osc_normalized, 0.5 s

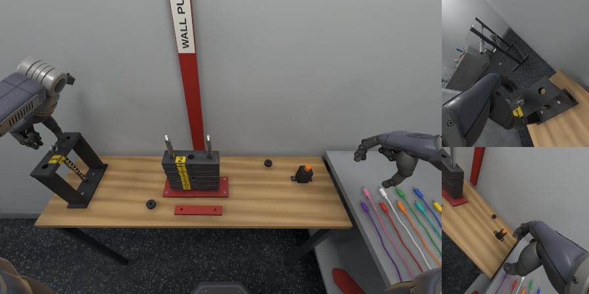R 375 -365 1052, 0 1 -100, 96 26 0, 63, tips 15 7 124, 24 86 125, 7 86 125, -10 40 66, -21 39 60. L 508 525 999, -16 -1 -99, 0 -100 1, 67, tips 15 -6 124, 24 -88 125, 6 -88 125, -10 -41 66, -22 -39 60. Base. Head 0 48. Camera 112 0 1420, 67 0 -74, 0 -100 0

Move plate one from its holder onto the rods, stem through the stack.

[0.000, 0.000, 0.000, 0.000, 0.000, 0.000, -0.32, 0.000, 0.000, 0.000, 0.000, 0.000, 0.000, 0.000, 0.000, 0.000, 0.000, 0.000, 0.000, 0.000, 0.000, 0.000, 0.002, 0.008, -0.156, 0.000, 0.000, 0.000, -0.41, 0.000, 0.000, 0.000, 0.000, 0.000, 0.000, 0.000, 0.000, 0.000, 0.000, 0.000, 0.000, 0.000, 0.000, 0.000, 0.000, 0.000, 0.000, 0.000, 0.000]
